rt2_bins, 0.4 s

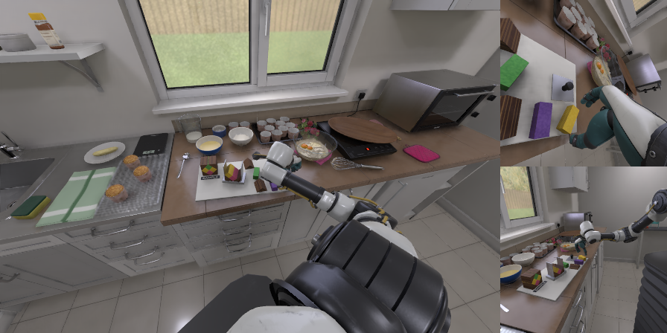R 337 -521 983, -23 -12 -97, 46 -89 0, 67, tips 15 6 125, 23 87 126, 7 88 126, -10 40 66, -21 39 60. Base. Head -40 43. Camera 56 -59 1527, 55 -47 -69, -64 -77 0

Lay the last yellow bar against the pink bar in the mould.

0 128 129 124 128 128 128 77 128 128 128 128 128 128 128 128 128 128 128 128 128 128 128 128 128 128 128 128
